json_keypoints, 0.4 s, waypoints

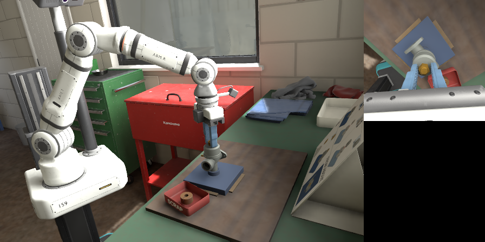R 476 401 970, 0 0 -100, 98 -20 0, 26. Base. Camera 1110 -85 1348, -80 49 -35, 56 82 -12
{"arm": {"points": [475.8, 400.9, 1089.9, 453.8, 405.1, 969.8, 498.9, 395.9, 970.0]}, "base": [0.0, 0.0, 0.000]}

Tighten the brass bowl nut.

{"arm": {"points": [475.8, 400.9, 1094.2, 449.0, 405.9, 974.0, 504.0, 394.6, 974.4]}, "base": [0.1, 0.0, 0.000]}
